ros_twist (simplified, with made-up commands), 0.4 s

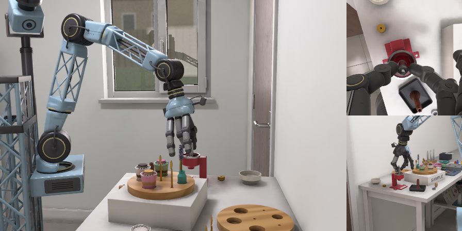R 559 -378 142, 21 -21 -96, -60 -80 4, 18, tips 0 -23 176, 30 95 176, 0 18 177, -30 96 176. Camera 222 -1555 417, 23 96 -14, 97 -23 -1

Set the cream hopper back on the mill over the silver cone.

twist: {linear: {x: 0.000, y: 0.000, z: 0.079}, angular: {x: 0.00, y: 0.00, z: 0.00}}
gripper: {position: 0.055}
thumb: {thumb_x: 0.000, thumb_y: -0.040, thumb_z: 0.001}
index: {index_x: 0.000, index_y: 0.052, index_z: -0.034}
middle: {middle_x: 0.000, middle_y: 0.042, middle_z: 0.002}
ring: {ring_x: 0.000, ring_y: 0.055, ring_z: -0.035}
